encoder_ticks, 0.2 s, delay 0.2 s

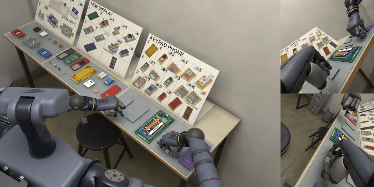R joints 56 67 -66 105 105 -60 -52, 461 -251 6, 0 0 -100, 18 98 0, 9, tips 18 30 107, 18 64 107, 6 44 63, -10 42 57, -22 41 51. L joints 36 42 -52 119 44 -31 11, 506 14 63, 35 -46 -81, -48 66 -58, 0, tips 20 -44 81, 18 -47 124, 7 -44 75, -10 -40 66, -22 -39 60. Torso joints 652. Base. Camera -264 -514 1177, 60 34 -72, 49 -87 0
2687,2815,1296,3247,3239,1362,1453,9,18,30,107,18,64,107,6,44,63,-10,42,57,-22,41,51,2458,2527,1454,3401,2549,1690,2172,0,20,-44,81,18,-47,124,7,-44,75,-10,-40,66,-22,-39,60,652,0,0,2048

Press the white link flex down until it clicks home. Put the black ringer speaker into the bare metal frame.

2669,2832,1290,3273,3213,1403,1496,6,18,32,106,18,61,107,6,44,67,-10,42,59,-21,41,54,2460,2532,1452,3401,2558,1693,2169,0,20,-44,81,17,-47,124,6,-44,74,-10,-40,66,-22,-39,60,652,0,0,2048
